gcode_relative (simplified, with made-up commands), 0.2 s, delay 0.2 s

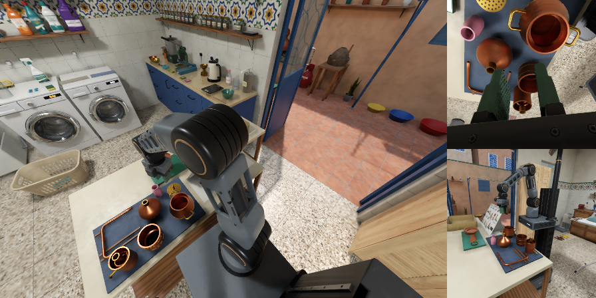R 437 104 1085, -2 2 -100, -85 -53 0, 32. Base. Camera 4 118 1613, 55 -42 -72, -61 -80 0

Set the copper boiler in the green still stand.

G91 G1 X-18.8 Y14.5 Z-31.3 A-0.4 B-0.4 C5.4 S31.8
